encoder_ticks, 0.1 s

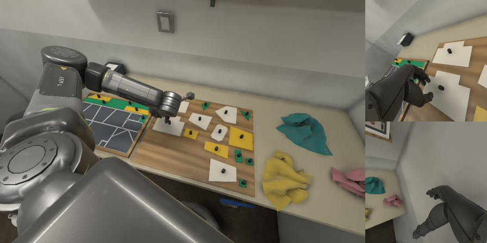R joints 159 58 -104 75 -95 115 -145, 349 -464 623, 0 0 -100, 87 -50 0, 96, tips 15 -12 123, 21 106 124, 4 106 125, -13 107 122, -28 104 102. L joints 87 63 -115 124 45 -95 136, 368 353 69, 0 2 -100, -40 -92 -2, 26, tips 15 -26 124, 24 -67 126, 6 -67 125, -10 -40 66, -21 -39 58. Torso joints 366. Base. Head 33 52. Camera 56 41 600, 51 34 -79, 55 -84 0
3862,2707,867,2903,973,3358,397,96,15,-12,123,21,106,124,4,106,125,-13,107,122,-28,104,102,3042,2759,738,3460,2562,965,3592,26,15,-26,124,24,-67,126,6,-67,125,-10,-40,66,-21,-39,58,366,0,0,2048,2424,2640

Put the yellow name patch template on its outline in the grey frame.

3862,2708,867,2903,973,3359,397,96,15,-12,123,21,106,124,4,106,125,-13,107,122,-28,104,102,3008,2617,793,3420,2638,892,3695,26,15,-26,124,24,-67,126,6,-67,125,-10,-41,66,-21,-39,59,366,0,0,2048,2424,2639
